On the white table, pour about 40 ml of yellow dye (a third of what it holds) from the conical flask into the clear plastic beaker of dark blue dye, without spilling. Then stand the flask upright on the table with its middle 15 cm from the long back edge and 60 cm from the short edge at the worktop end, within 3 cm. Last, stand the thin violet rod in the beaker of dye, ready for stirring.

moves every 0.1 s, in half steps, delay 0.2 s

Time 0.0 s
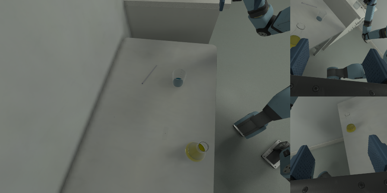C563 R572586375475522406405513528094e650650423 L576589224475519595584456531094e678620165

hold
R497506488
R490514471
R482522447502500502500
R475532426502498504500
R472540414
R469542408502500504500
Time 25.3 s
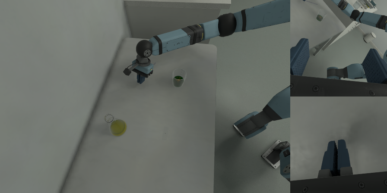C563 R479666357479593469417500555003e583627403 L576589224475519595584456531094e678620165

R500496500
hold
R500500500
R500496500498500502500
R500478498494502506500
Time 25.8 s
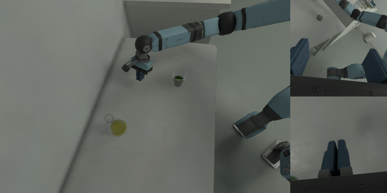C563 R479659358479593469417500555003e583625404 L576589224475519595584456531094e678620165

R502454498489504511500
R508428495481508519500
R517414491474510524500e539512539
R531408486470510528500e549522541
R541410485466510531500e557530540
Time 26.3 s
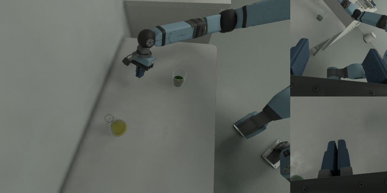C563 R480650357470587462419497558003e586625409 L576589224475519595584456531094e678620165

R553418482464510531500e566540531
R565424479464510531500e576550519
R575434477462510533500e586566504
R579446476458510535500
R580460476456510535500
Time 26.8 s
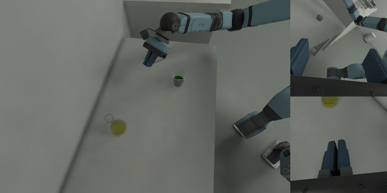C563 R492626352443560443426494568003e603635418 L576589224475519595584456531094e678620165

R579472478456510535500
R561484486464508529500
R539496491475504520500
R518502495489502511500
hold
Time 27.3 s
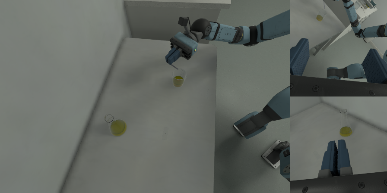C563 R512616347426519435434499575003e629655410 L576589224475519595584456531094e678620165

hold
R500502500
R502516502
R504534504
R506550506
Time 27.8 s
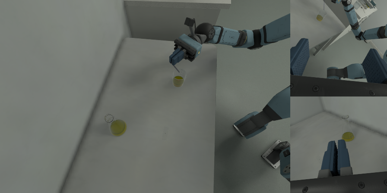C563 R515615346424508435435500576003e633658408 L576589224475519595584456531094e678620165

R509560507
R511564509
R511562507
R508552505
R506540506
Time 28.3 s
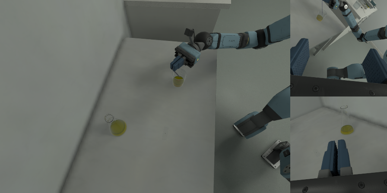C563 R517629348424508435435500576003e641659409 L576589224474519595584456531094e678620165

R504530506
R502522504
hold
hold
hold
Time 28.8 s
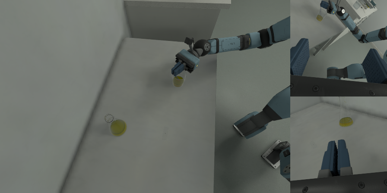C563 R519640349424509435435500576003e646659410 L576589224474519595584456531094e678620165

hold
hold
R500500500498500500522
hold
hold
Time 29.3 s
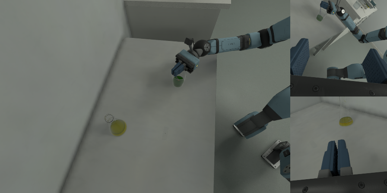C563 R519640349424509435435500576003e646659410 L576589224475519595584456531094e678620165

hold
hold
hold
R506496506
R519488515
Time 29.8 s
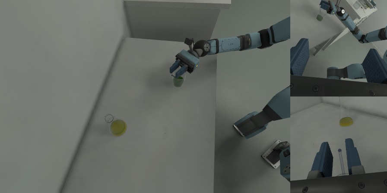C563 R519640349424508435435500576025e646659409 L576589224474519595584456531094e678620165

R532476528502500500510
R545462541e542486527
R553450546500500500516
R555440544
R557436538500500500512
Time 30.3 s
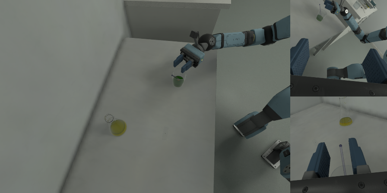C563 R526635355424509435435500576035e653657414 L576589224475519595584456531094e678620165

R558440530
R551452518498498500506
R539468509
R522482502500500500500
R508494499
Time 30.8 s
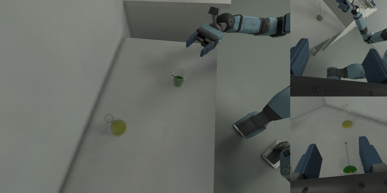C563 R540620364424509435435500576065e665652421 L576589224475519595584456531094e678620165

R502500500
hold
hold
hold
hold
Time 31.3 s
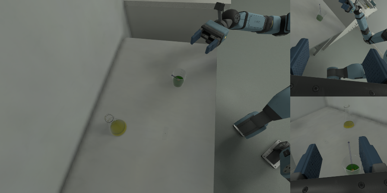C563 R544617365424509435435500576065e668651422 L576589224475519595584456531094e678620165

hold
hold
hold
hold
hold
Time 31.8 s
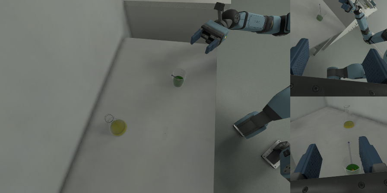C563 R544617365424509435435500576065e668651422 L576589224475519595584456531094e678620165

hold
hold
hold
hold
hold
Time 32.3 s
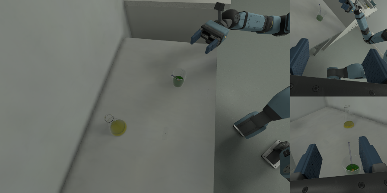C563 R544617365424509435435500576065e668651422 L576589224475519595584456531094e678620165

hold
hold
hold
hold
hold
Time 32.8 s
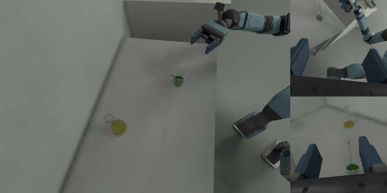C563 R544617365424509435435500576065e668651422 L576589224475519595584456531094e678620165

done
